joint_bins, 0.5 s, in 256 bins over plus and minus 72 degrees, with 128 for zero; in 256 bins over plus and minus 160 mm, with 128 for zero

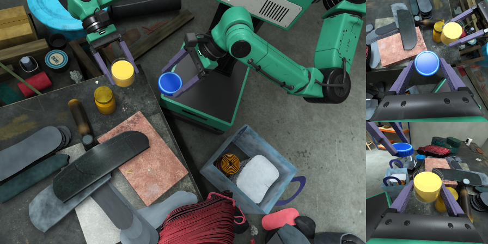R joints -15 29 33 94 -83 84 -81, 415 -280 137, 53 74 -41, 82 -58 0, 66. L joints 68 14 -67 105 -129 82 35, 402 -142 190, 41 -42 -81, -72 -70 0, 68. Torso joints 562. Camera 746 -107 832, -36 5 -93, -33 93 17

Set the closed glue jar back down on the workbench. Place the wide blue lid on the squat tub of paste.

118 114 112 134 120 126 110 178 120 128 118 136 120 121 132 185 128
